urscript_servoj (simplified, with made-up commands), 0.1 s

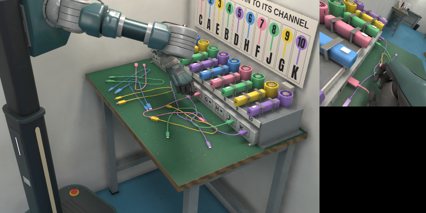R joints 69 57 -103 106 -133 98 -9, 456 -330 58, 23 -6 -97, -29 -96 -1, 10, tips 15 30 105, 18 65 107, 7 44 68, -10 41 59, -22 40 54. Torso joints 766. Base. Camera -658 -1131 892, 64 54 -55, 65 -76 0
servoj([1.1992, 0.9882, -1.7894, 1.8531, -2.3155, 1.7023, -0.1625])
rq_move(229)
set_thumb([0.015, 0.030, 0.105])
set_index([0.018, 0.065, 0.107])
set_middle([0.007, 0.044, 0.068])
set_ring([-0.010, 0.041, 0.059])
set_little([-0.022, 0.040, 0.054])
set_torso([0.766])
set_base([0.000, 0.000, 0.0000])

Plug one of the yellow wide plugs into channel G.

servoj([1.2162, 1.0501, -1.8509, 2.0129, -2.3759, 1.7054, -0.1775])
rq_move(225)
set_thumb([0.017, 0.029, 0.106])
set_middle([0.007, 0.044, 0.073])
set_ring([-0.010, 0.040, 0.065])
set_little([-0.021, 0.040, 0.058])
